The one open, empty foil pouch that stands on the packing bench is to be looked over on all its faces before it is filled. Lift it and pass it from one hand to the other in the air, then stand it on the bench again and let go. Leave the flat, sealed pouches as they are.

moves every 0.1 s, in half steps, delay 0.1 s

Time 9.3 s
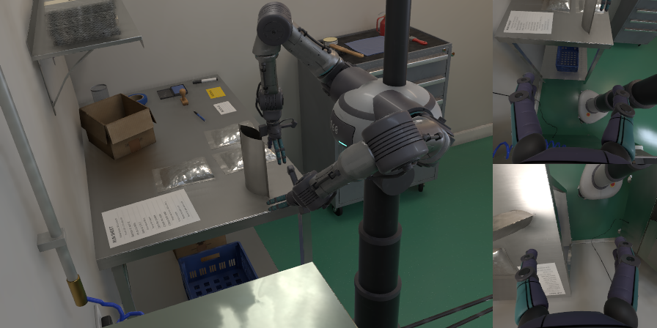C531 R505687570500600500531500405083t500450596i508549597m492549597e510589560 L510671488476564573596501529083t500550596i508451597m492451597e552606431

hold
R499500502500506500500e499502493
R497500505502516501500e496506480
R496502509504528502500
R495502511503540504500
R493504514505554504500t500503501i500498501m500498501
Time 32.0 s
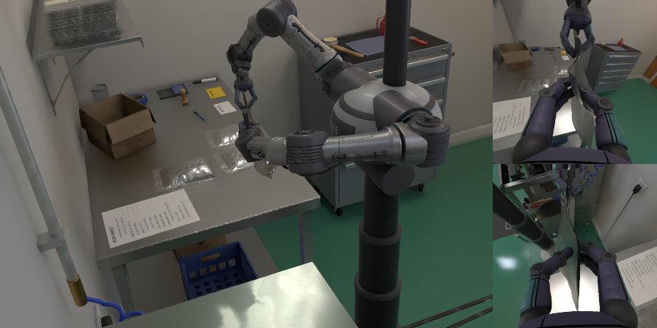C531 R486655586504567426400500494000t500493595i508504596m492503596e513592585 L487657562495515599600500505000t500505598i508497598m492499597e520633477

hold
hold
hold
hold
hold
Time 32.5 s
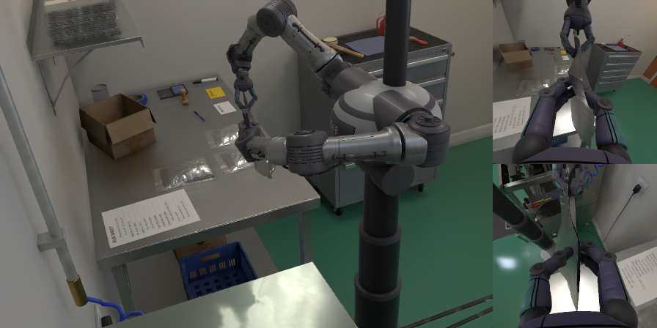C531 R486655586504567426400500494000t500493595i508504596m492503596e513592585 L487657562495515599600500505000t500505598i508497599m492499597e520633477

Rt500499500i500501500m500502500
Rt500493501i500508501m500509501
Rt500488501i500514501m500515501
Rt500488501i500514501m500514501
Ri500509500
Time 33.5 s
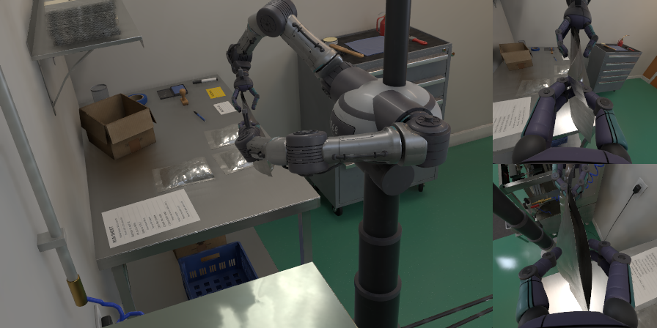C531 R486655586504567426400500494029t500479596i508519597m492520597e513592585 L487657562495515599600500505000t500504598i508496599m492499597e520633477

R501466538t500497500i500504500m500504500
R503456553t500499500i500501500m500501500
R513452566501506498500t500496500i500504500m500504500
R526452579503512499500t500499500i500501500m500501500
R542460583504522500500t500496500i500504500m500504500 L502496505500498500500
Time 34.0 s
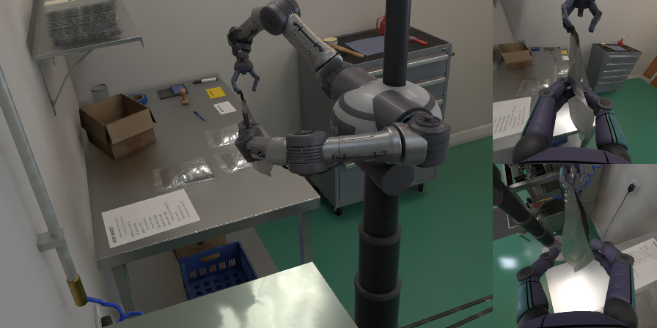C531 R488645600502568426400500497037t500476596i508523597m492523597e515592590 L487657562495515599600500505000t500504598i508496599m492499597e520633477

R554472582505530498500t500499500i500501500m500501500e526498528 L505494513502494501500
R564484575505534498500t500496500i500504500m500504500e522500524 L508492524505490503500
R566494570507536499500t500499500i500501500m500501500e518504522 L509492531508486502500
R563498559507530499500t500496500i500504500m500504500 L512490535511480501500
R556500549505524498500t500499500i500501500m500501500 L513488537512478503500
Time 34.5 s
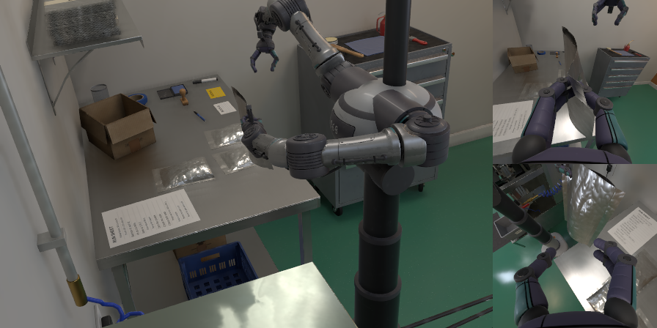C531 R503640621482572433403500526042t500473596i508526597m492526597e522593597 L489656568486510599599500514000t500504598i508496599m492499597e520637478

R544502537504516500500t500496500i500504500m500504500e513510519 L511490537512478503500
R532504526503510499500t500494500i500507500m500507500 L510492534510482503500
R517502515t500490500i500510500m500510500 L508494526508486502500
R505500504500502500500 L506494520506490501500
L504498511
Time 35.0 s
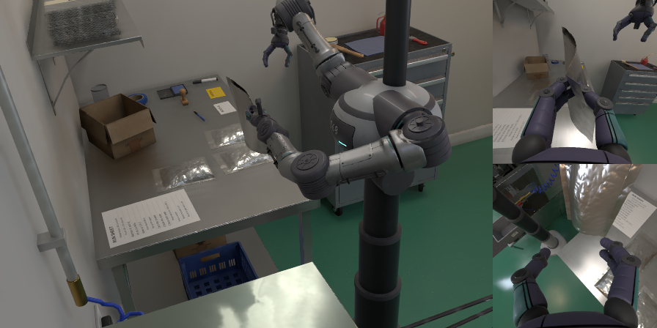C531 R512640629475573437407500537060t500464596i508535597m492535597e525595602 L491654577470501595595500530000t500504598i508496599m492499597e524652483

hold
hold
hold
hold
hold
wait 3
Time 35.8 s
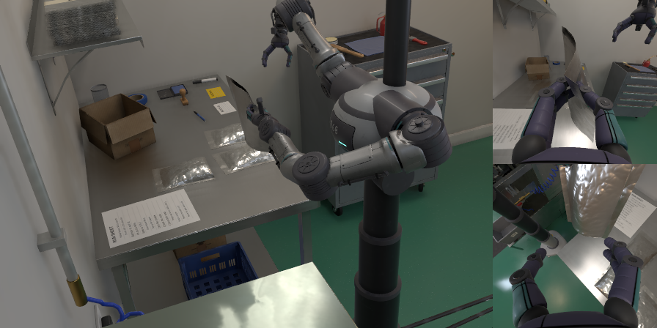C531 R511640629475573437407500537065t500461596i508538597m492538597e525595602 L491653578469500595595500531000t500504598i508496599m492499597e525654485

L502498501
hold
hold
hold
hold
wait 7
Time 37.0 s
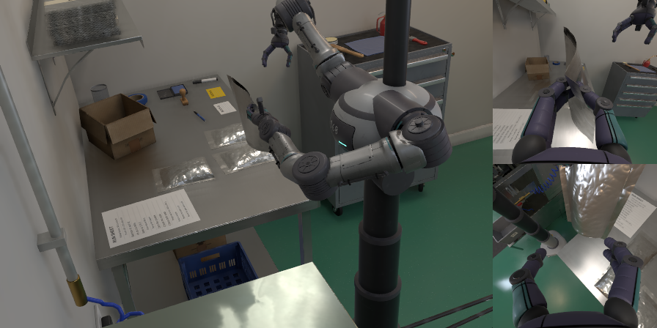C531 R511640629475573437407500537065t500461596i508538597m492538597e525595602 L492653578469500595595500531000t500504597i508496599m492499597e525654485

hold
hold
hold
hold
hold
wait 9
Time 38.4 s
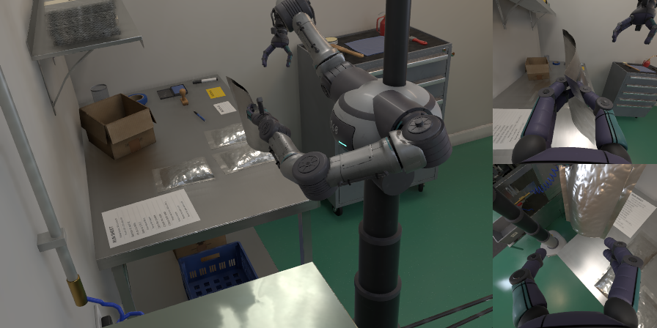C531 R511640629475573437407500537065t500461596i508538597m492538597e525595602 L492653578469500595595500531000t500504597i508496599m492499597e525654485

hold
hold
hold
hold
hold
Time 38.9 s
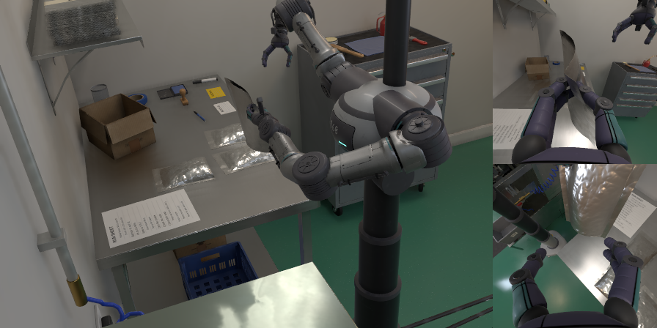C531 R511640629475573437407500537065t500461596i508538597m492538597e525595602 L492653578469500595595500531000t500504597i508496599m492499597e525654485

hold
hold
hold
hold
hold
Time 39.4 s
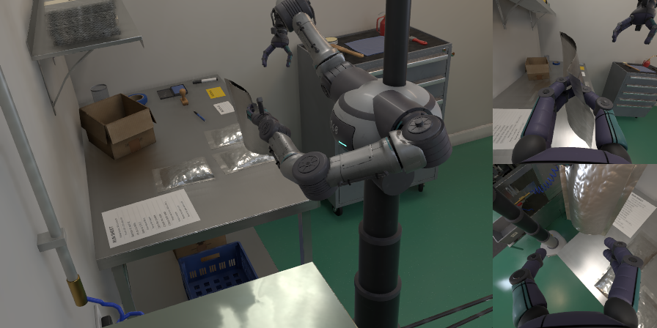C531 R511640629475573437407500537065t500461596i508538597m492538597e525595602 L492653578469500595595500531000t500504597i508496599m492499597e525654485

hold
hold
hold
hold
hold
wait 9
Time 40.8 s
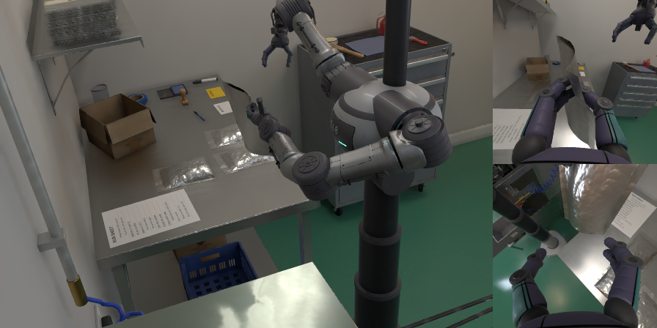C531 R511640629475573437407500537065t500461596i508538597m492538597e525595602 L492653578469500595595500531000t500504597i508495599m492500597e525654485

hold
hold
hold
hold
hold
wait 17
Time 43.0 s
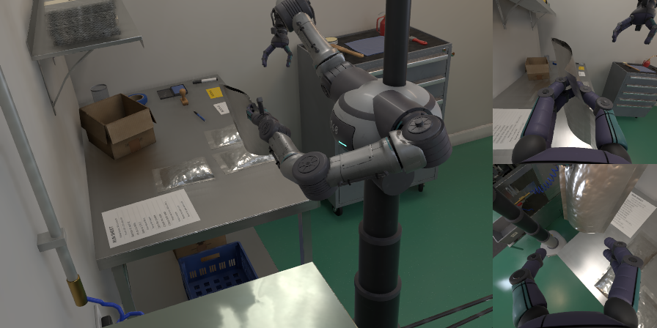C531 R511640629475573437407500537065t500461596i508538597m492538597e525595602 L492653578469500595595500531000t500504598i508495599m492500597e525654485

hold
hold
hold
hold
hold
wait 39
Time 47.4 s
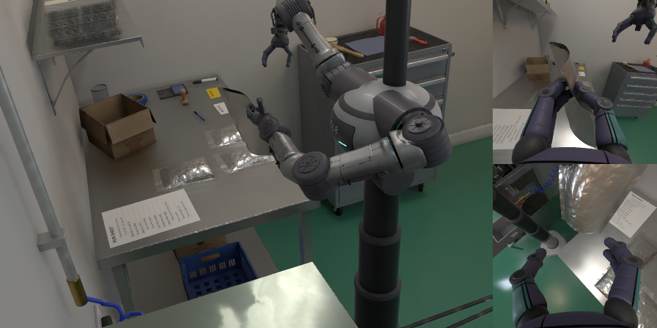C531 R511640629475573437407500537065t500461596i508538597m492538597e525595602 L492653578469500595595500531000t500503597i508494600m492500597e525654485

hold
hold
hold
hold
hold
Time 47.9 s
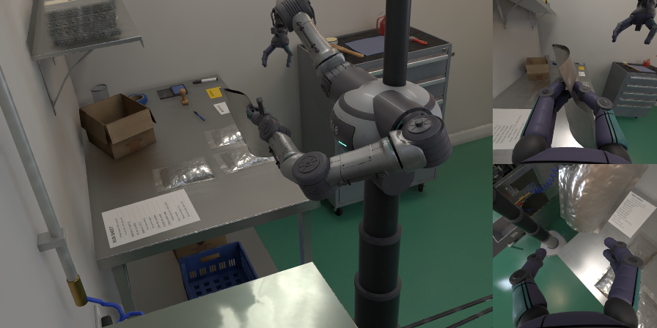C531 R511640629475573437407500537065t500461596i508538597m492538597e525595602 L492653578469500595595500531000t500503597i508494600m492499597e525654485

hold
hold
hold
hold
hold
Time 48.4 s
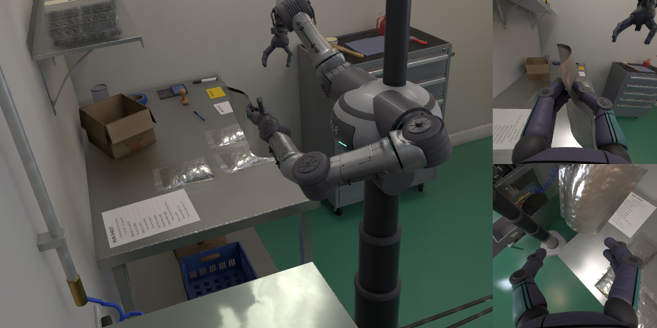C531 R511640629475573437407500537065t500461596i508538597m492538597e525595602 L492653578469500595595500531000t500503597i508494600m492499597e525654485

hold
hold
hold
hold
hold
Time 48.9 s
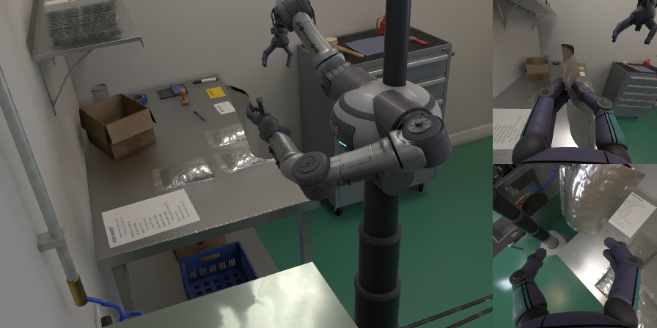C531 R511640629475573437407500537065t500461596i508538597m492538597e525595602 L492653578469500595595500531000t500503597i508494600m492499597e525654485

hold
hold
hold
hold
hold
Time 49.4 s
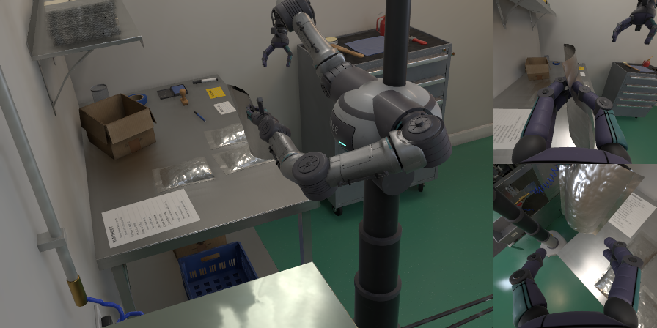C531 R511640629475573437407500537065t500461596i508538597m492538597e525595602 L492653578469500595595500531000t500503597i508494600m492499597e525654485

hold
hold
hold
hold
hold
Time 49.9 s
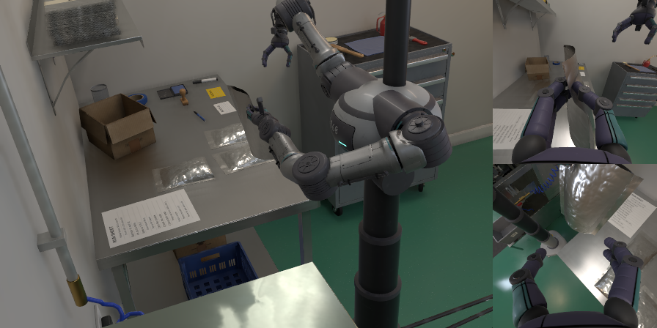C531 R511640629475573437407500537065t500461596i508538597m492538597e525595602 L492653578469500595595500531000t500503597i508494600m492499597e525654485

hold
hold
hold
hold
hold
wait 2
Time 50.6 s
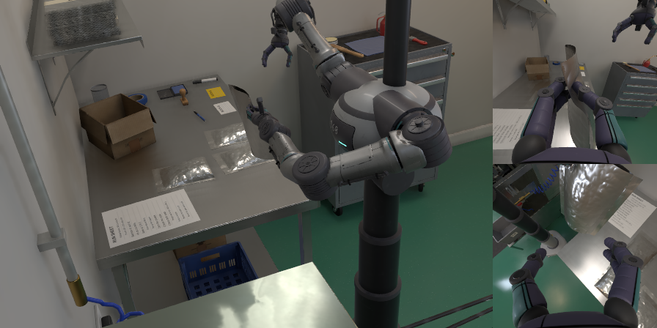C531 R511640629475573437407500537065t500461596i508538597m492538597e525595602 L492653578469500595595500531000t500503597i508494600m492499597e525654485

hold
hold
hold
hold
hold
hold
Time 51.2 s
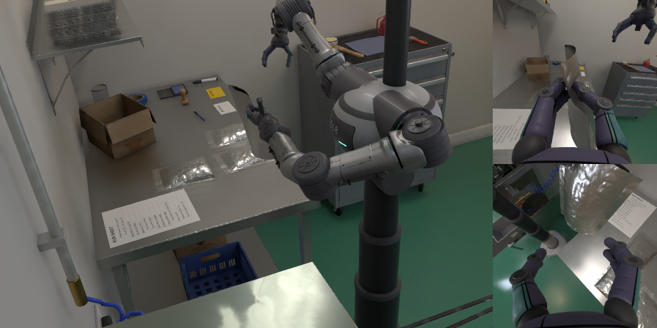C531 R511640629475573437407500537065t500461596i508538597m492538597e525595602 L492653578469500595595500531000t500503597i508494600m492499597e525654485

hold
hold
hold
hold
hold
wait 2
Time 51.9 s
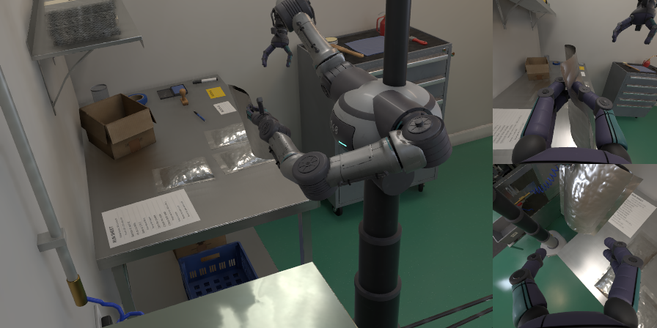C531 R511640629475573437407500537065t500461596i508538597m492538597e525595602 L492653578469500595595500531000t500503597i508494600m492499597e525654485

hold
hold
hold
hold
hold
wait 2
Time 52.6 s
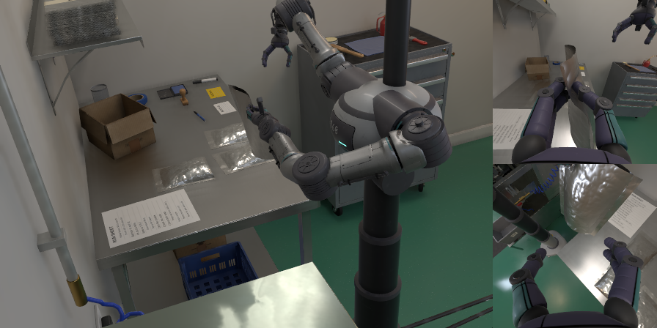C531 R511640629475573437407500537065t500461596i508538597m492538597e525595602 L492653578469500595595500531000t500503597i508494600m492499597e525654485

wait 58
L501500503500500504500
L502500505502500510500
L505498509503498517500
L505496509505498522500
L505498509504498524500
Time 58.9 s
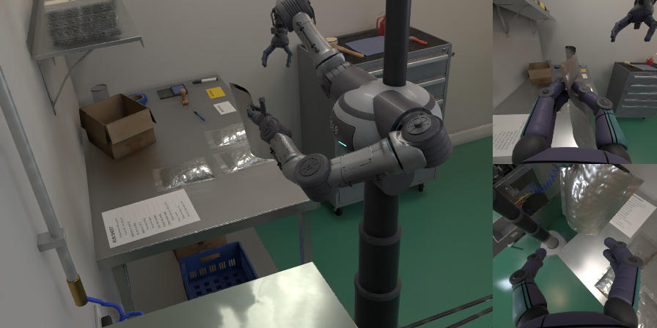C531 R511640629475573437407500537065t500461596i508538597m492538597e525595602 L492653579468496595594508532000t500503597i508494600m492499597e526656486

L505498509505498522500
L505498509503500517500
L505498509502500514500
hold
hold
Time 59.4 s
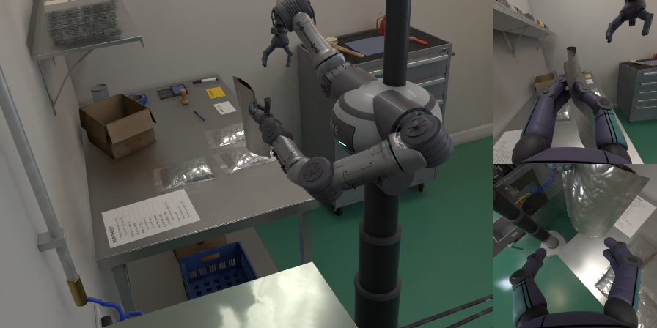C531 R511640629475573437407500537065t500461596i508538597m492538597e525595602 L493653582469488594592523533000t500503597i508494600m492499597e529661490

hold
hold
hold
R503504499 L500504500
R503512499e500512500 L500512500e500512500
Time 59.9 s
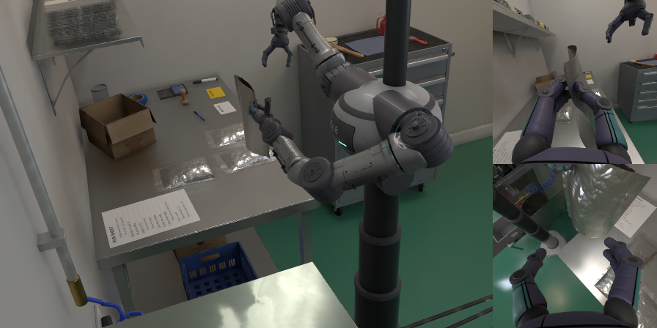C531 R511640629475573437407500537065t500461596i508538597m492538597e525595602 L493653582469488594591523533000t500503597i508494600m492500597e529661490

R500522500e500524500 L501522498e500524500
R500532500e500534500 L501532498e498534499
R500540500e500540500 L500542500e500540500
R500550500e499544502 L500550500e502546501
R500548500e499544502 L500548500e502546501
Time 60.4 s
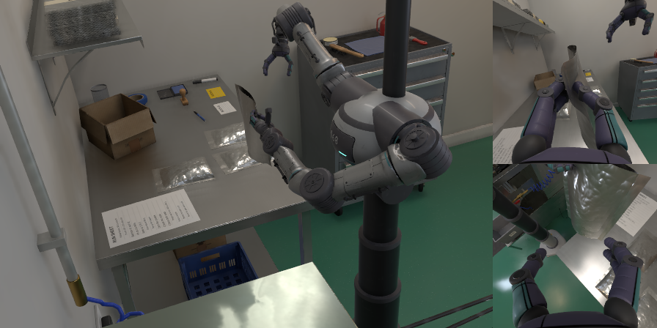C531 R512649629475573437407500537065t500461596i508538597m492538597e525602602 L493662582469488594591523533000t500503597i508494600m492500597e529668490

R501544498e500542500 L500544500e502544501
R501542498e500542500 L502542501e500542500
R500542500e500542500 L501540498e500542500
R500542500e500542500 L501542498e500542500
R500538500e500540500 L500540500e500540500
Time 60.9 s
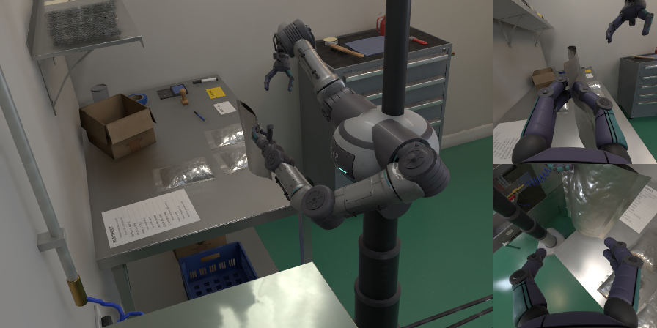C531 R512662629475573437407500537065t500461596i508538597m492538597e525613603 L493674581469488594591523533000t500503597i508494600m492500597e529680490

R501538498e500540500 L500540500e500540500
R501538498e500540500 L500538500e500540500
R500540500e500542500 L501540498e500540500
R502538501e500540500 L501538498e500540500
R502538501e500540500 L502538501e500540500
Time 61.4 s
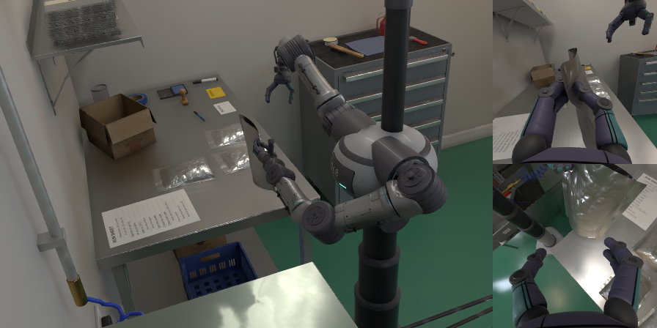C531 R512673629475573437407500537065t500461596i508538597m492538597e525624603 L493685581469488594591523533000t500503597i508494600m492500597e529691490

R501540498e500540500 L502538501e500540500
R501540498e500540500 L500538500e500540500
R500540500e500540500 L500540500e500540500
R500538500e500540500 L500540500e500540500
R500538500e500540500 L500540500e500540500
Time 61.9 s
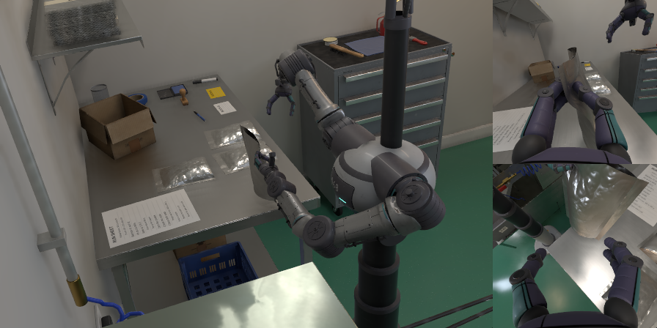C531 R512684629475573437407500537065t500461596i508538597m492538597e525635603 L493696582469488594591523533000t500503597i508494600m492500597e529702491

R500538500e500540500 L501538498e498540499
R500536500e500540500 L501536498e498538499
R501530498e501538498 L500530500e496534498
R501520498e502528496 L500520500e496526498
R500508500
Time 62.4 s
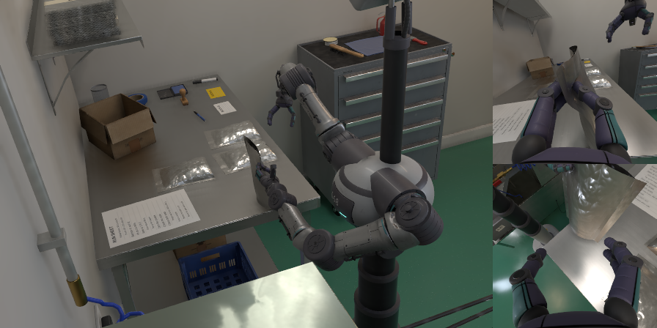C531 R512693629475573437407500537065t500461596i508538597m492538597e525646602 L493705582469488594591523533000t500503597i508494600m492500597e529713490

hold
hold
hold
hold
hold
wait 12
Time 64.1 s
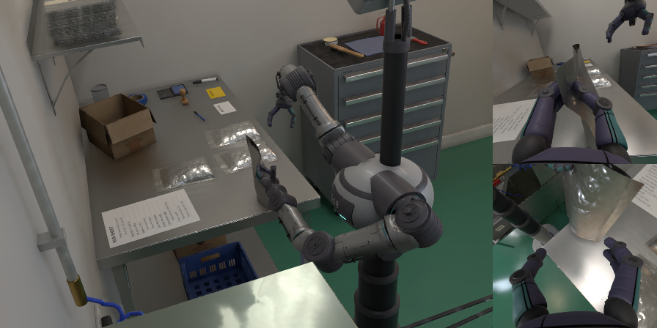C531 R512693629475573437407500537065t500461596i508538597m492538597e525648602 L493706582469488594591523533000t500502597i508494600m492499597e529714490

hold
hold
hold
hold
hold
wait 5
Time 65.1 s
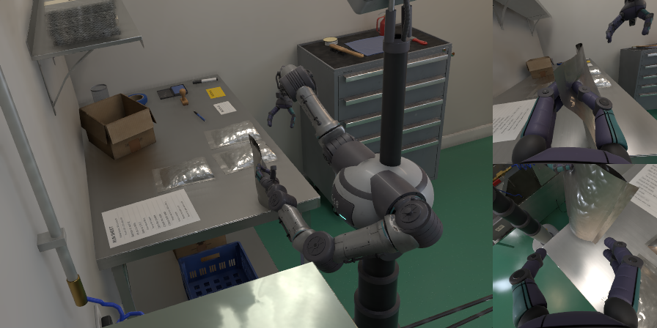C531 R512693629475573437407500537065t500461596i508538597m492538597e525648602 L493706582469488594591523533000t500502597i508494600m492499597e529714490

hold
hold
hold
hold
hold
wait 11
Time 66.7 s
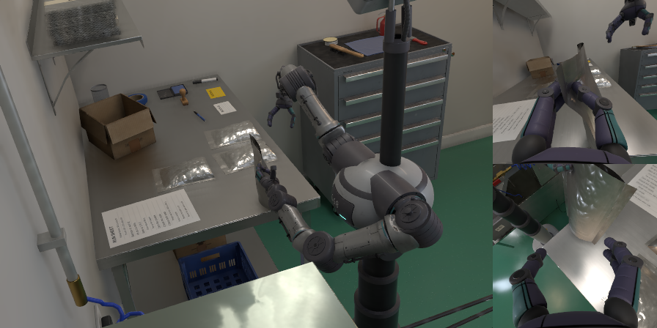C531 R512693629475573437407500537065t500461596i508538597m492538597e525648602 L493706582469488594591523533000t500502597i508494600m492498598e529714490

hold
hold
hold
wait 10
L506500501
L511500501
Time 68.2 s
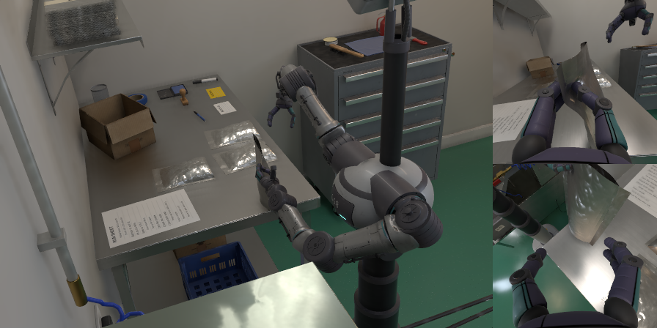C531 R512693629475573437407500537065t500461596i508538597m492538597e525648602 L493706582469488594591523533000t500502597i508494600m492498598e529714490

L513500502
L513498502
L513498502t500498498i500506496m500502498
L511500501i500507496m500503498
L508500502t500504500i500502497m500498499
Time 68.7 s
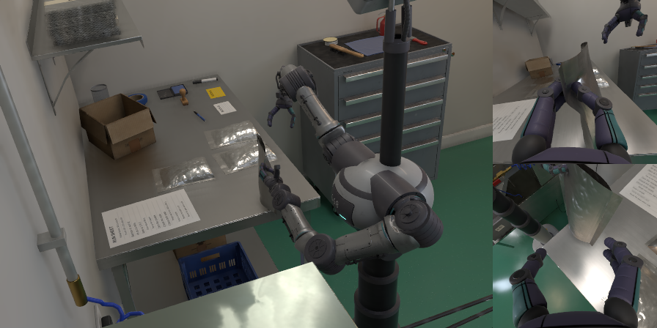C531 R511693629475573437407500537065t500461596i508538597m492538597e525648602 L496706582469488594591523533000t500502596i508494600m492498598e530716490

L508500502t500502500i500503497m500499499
L508500502t500505500i500500498m500495499
L506500501t500508500i500495499m500492500
L504500500t500511500i500490499m500489500
L504500500t500501500i500498500m500498500
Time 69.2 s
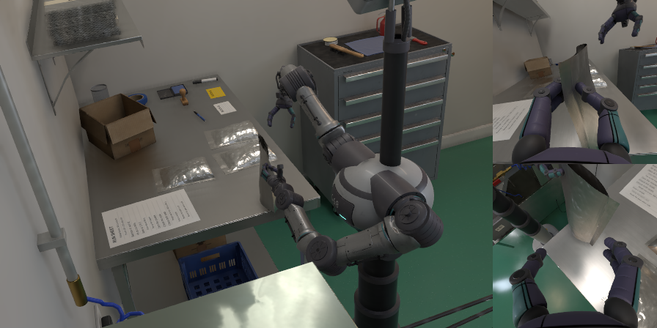C531 R512693629475573437407500537065t500461596i508538597m492538597e525648602 L498706583469488594591523533002t500507596i508494596m492494596e531717490

L505500498t500501500i500497500m500498500
Lt500503500i500496501m500497501
L504498497t500508500i500492500m500492500
L504498495t500501500i500499500m500498500
L506500487t500502500i500498500m500497500
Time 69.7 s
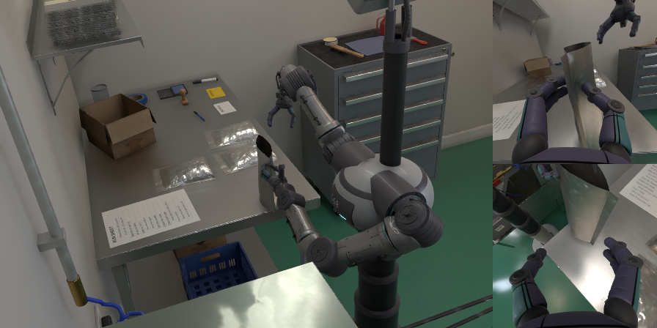C531 R512693629475573437407500537065t500461596i508538597m492538597e525648602 L499706582469488594591523533017t500515596i508486597m492487597e531718490

L509500478t500501500i500498500
L512498461t500506500i500494500m500495500
L514496449t500501500i500499500m500499500
L512496433497500496500t500503500i500497500m500496500
L513494422494498490500t500501500m500498500
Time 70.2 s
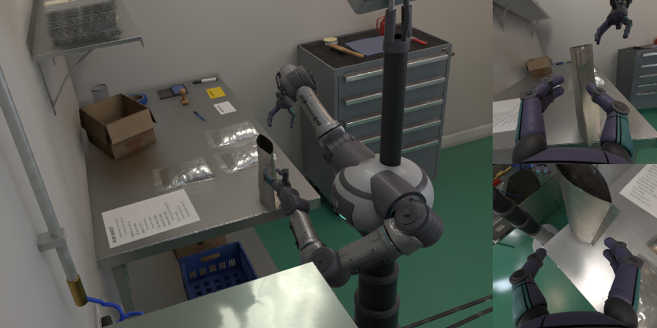C531 R512693629475573437407500537065t500461596i508538597m492538597e525648602 L502706574469488594591523533025t500519596i508482597m492482597e531721481

L510490414489498481500t500505500i500495500m500495500
L506488414485498475500t500501500i500499500m500499500
L501486420484496474500t500504500i500496500m500496500
L497486428485496475500t500501500i500499500m500499500
L496488436486498478500t500505500i500495500m500495500
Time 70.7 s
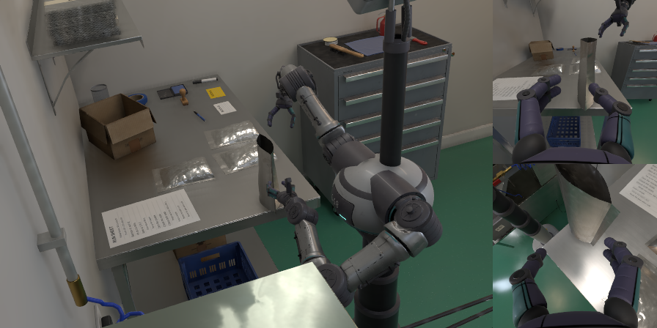C531 R511693629475573437407500537065t500461596i508538597m492538597e525648602 L504703552466504594594511534031t500522596i508479597m492479597e529712458

L494488444488498483500t500501500i500499500m500499500
L494490457492500489500t500504500i500496500m500496500
L496492471496500494500t500506500i500493500m500494500
L498496486t500510500i500490500m500490500
Lt500511500i500489500m500489500
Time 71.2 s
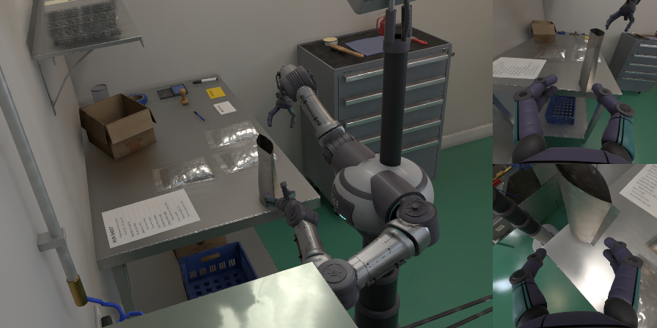C531 R512693629475573437407500537065t500461596i508538597m492538597e525648602 L502701539466517592594501535041t500527596i508474597m492474597e530697445

Lt500512500i500489500m500488500
Li500492500
hold
L500498500
R504500500
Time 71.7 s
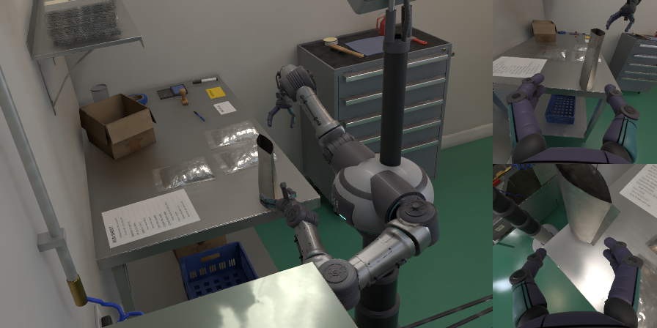C531 R512693629475573437407500537065t500461596i508538597m492538597e525648602 L502701538466517592594500535069t500541597i508460597m492460597e530697445

R513496502
R525492503502502501500e498500499 L500500500
R536488504503502499500e499500497
R544484506503504499500e507496499
R546484507503504499500e514492502
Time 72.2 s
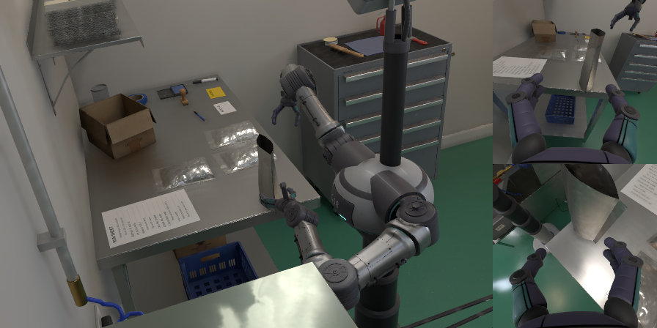C531 R516692630475574438407500538065t500461596i508538597m492538597e525648602 L502701538466517592594500535071t500542596i508460597m492460597e530697445

R544486506503502499500
R533488505503502499500
R522492504
R513496502
hold
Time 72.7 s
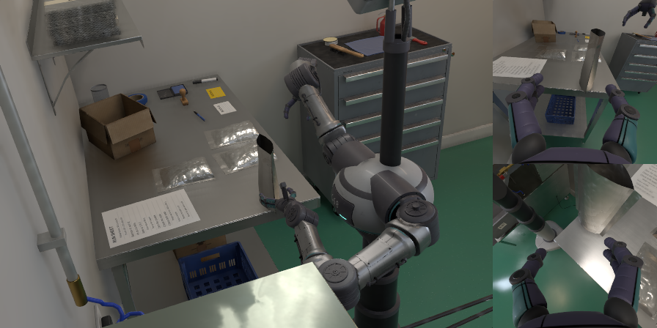C531 R526689631473575440408499540065t500461596i508538597m492538597e529646603 L502701538466517592594500535071t500542596i508460597m492460597e530697445

hold
hold
hold
hold
hold
